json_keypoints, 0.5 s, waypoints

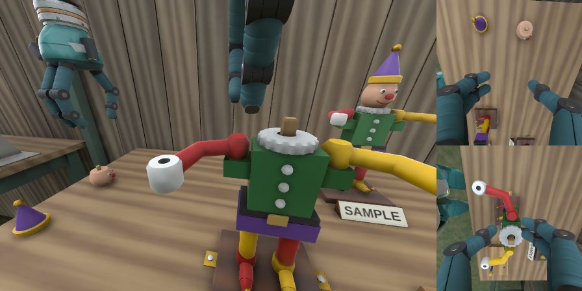R 335 75 1057, 2 1 -100, 94 34 2, 38, tips 0 -28 145, 12 27 146, -12 27 147. L 360 402 1002, 0 0 -100, 97 26 0, 60, tips 0 39 146, 12 -38 147, -12 -38 147. Base. Head 25 22. Camera 192 40 1059, 84 39 -38, 42 -91 0
{"right": {"points": [332.7, 73.8, 1176.8, 307.9, 65.3, 1056.1, 362.8, 85.3, 1057.6], "thumb": [0.0, -28.2, 145.5], "index": [11.5, 27.3, 146.2], "middle": [-11.5, 27.4, 146.7]}, "left": {"points": [359.5, 402.7, 1121.7, 398.7, 412.5, 1001.8, 321.0, 391.9, 1001.6], "thumb": [0.0, 39.2, 145.5], "index": [11.5, -38.2, 146.5], "middle": [-11.5, -38.1, 146.7]}, "base": [0.0, 0.0, 0.000], "head": [0.436, 0.387]}

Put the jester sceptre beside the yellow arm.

{"right": {"points": [338.0, -39.3, 1216.9, 310.2, -43.1, 1096.6, 368.1, -34.1, 1097.2], "thumb": [0.0, -28.5, 145.0], "index": [11.5, 27.6, 146.2], "middle": [-11.5, 27.7, 146.7]}, "left": {"points": [359.6, 402.1, 1121.7, 398.9, 412.0, 1001.8, 320.9, 391.4, 1001.7], "thumb": [0.0, 39.5, 145.5], "index": [11.5, -38.1, 146.6], "middle": [-11.5, -38.4, 146.7]}, "base": [-0.1, -0.1, 0.000], "head": [0.434, 0.387]}
